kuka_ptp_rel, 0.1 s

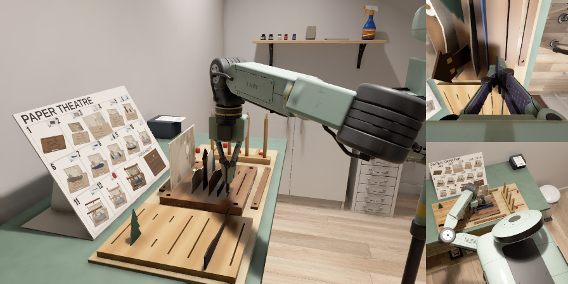R joints -73 106 77 117 70 94 44, 629 82 907, 0 0 -100, -100 0 0, 2. Torso joints 591. Base. Camera 466 799 1229, 26 -92 -31, -96 -27 0

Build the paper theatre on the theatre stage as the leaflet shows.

PTP_REL {A1 0.01, A2 -0.28, A3 0.44, A4 0.25, A5 0.43, A6 -0.31, A7 -0.09}
GRIP(0.0)
